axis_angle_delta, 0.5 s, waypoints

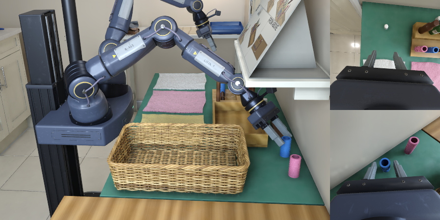R 746 -311 58, 63 -40 -66, -53 -85 0, 49. L 522 433 175, 42 0 -91, 0 -100 0, 49. Base. Camera 523 -1398 611, -13 91 -39, 99 12 -4

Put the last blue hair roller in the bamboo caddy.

right position: 0.8 -0.6 -0.9; rotation: 0.58 0.73 0.36 1.3
left position: 0.0 0.0 0.0
base: 0.0 0.0 0.0
